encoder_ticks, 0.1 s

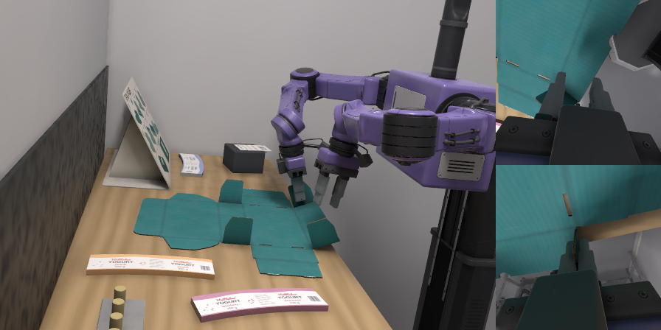R joints 88 43 76 118 -53 -97 105, 344 -112 41, -29 0 -96, -3 -100 1, 6. L joints 92 44 82 139 -70 -104 49, 328 93 99, 15 1 -99, -97 -19 -14, 36. Torso joints 781. Base. Camera 718 1364 507, -14 -96 -25, -99 12 11
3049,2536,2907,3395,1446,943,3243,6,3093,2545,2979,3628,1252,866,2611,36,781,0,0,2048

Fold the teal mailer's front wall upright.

3021,2448,2895,3167,1740,803,3145,0,3072,2514,2970,3643,1192,864,2576,36,782,0,0,2048
